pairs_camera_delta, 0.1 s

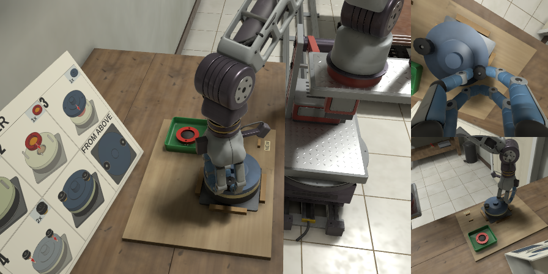R 35 93 840, 1 73 68, 32 64 -70, 18, tips 16 -17 145, 18 17 146, -18 5 141, -18 -5 141. Base. Camera 720, 0 -74 -67

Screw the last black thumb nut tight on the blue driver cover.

position x=-1 y=+0 z=+0 rotation rx=-0.1 ry=+0.5 rz=+0.6 grip=-17 thumb thumb_x=+2 thumb_y=+32 thumb_z=-18 index index_x=+0 index_y=-45 index_z=-31 middle middle_x=+0 middle_y=-31 middle_z=-23 ring ring_x=+0 ring_y=+31 ring_z=-22 | base forward=+0 left=+0 turn_left=+0.0
